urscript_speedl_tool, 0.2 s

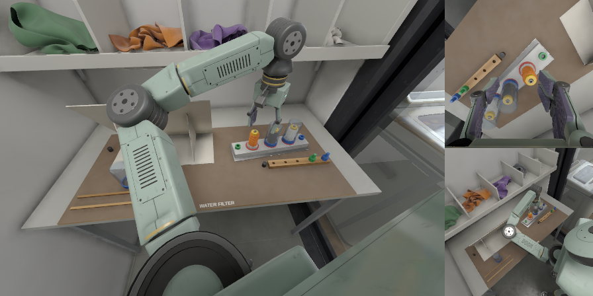R 140 322 412, 1 100 4, -82 -1 58, 68. Base. Head -24 47. Camera 1307, 0 73 68, 100 0 0

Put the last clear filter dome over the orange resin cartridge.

speedl(in_tool([0.202, 0.095, -0.006, -0.02, -0.01, -0.69]), a=5)
rq_move(110)
set_base([0.000, 0.000, 0.00])
set_head([0.00, 0.00])
